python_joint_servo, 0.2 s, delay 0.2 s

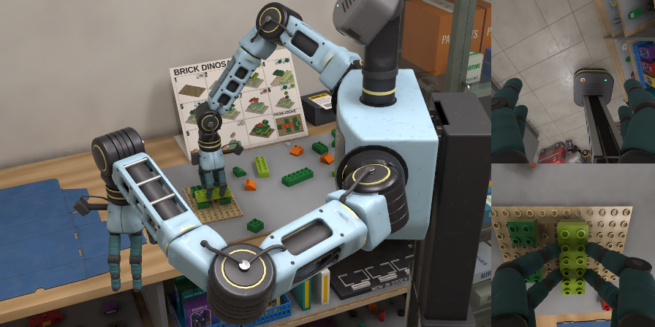R joints -57 135 9 96 -57 36 84, 444 -386 61, 0 2 -100, -38 93 2, 24, tips 18 -20 129, 19 20 130, -19 20 130, -19 -20 130. L joints 78 47 -60 97 -96 112 -42, 489 229 297, 0 0 -100, 0 -100 0, 112, tips 19 66 131, 19 -66 131, -19 -66 131, -19 66 131. Torso joints 806. Base. Camera 184 1136 1012, 9 -87 -49, -100 -9 -4
right.servo_j([-0.991, 2.361, 0.152, 1.677, -1.004, 0.626, 1.474])
right.gripper.move(0.024)
right.move_thumb(0.018, -0.020, 0.129)
right.move_index(0.019, 0.020, 0.130)
right.move_middle(-0.019, 0.020, 0.130)
right.move_ring(-0.019, -0.020, 0.130)
left.servo_j([1.366, 0.814, -1.046, 1.701, -1.670, 1.958, -0.740])
left.gripper.move(0.112)
left.move_thumb(0.019, 0.066, 0.131)
left.move_index(0.019, -0.066, 0.131)
left.move_middle(-0.019, -0.066, 0.131)
left.move_ring(-0.019, 0.066, 0.131)
torso.move(0.806)
base.move(0.000, 0.000, 0.000)

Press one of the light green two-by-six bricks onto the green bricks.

right.servo_j([-1.067, 2.364, 0.185, 1.631, -1.002, 0.606, 1.466])
right.gripper.move(0.010)
right.move_thumb(0.018, 0.010, 0.115)
right.move_index(0.019, -0.023, 0.102)
right.move_middle(-0.019, -0.022, 0.101)
right.move_ring(-0.019, 0.023, 0.102)
left.servo_j([1.369, 0.804, -1.050, 1.687, -1.674, 1.958, -0.745])
base.move(0.000, 0.000, 0.001)
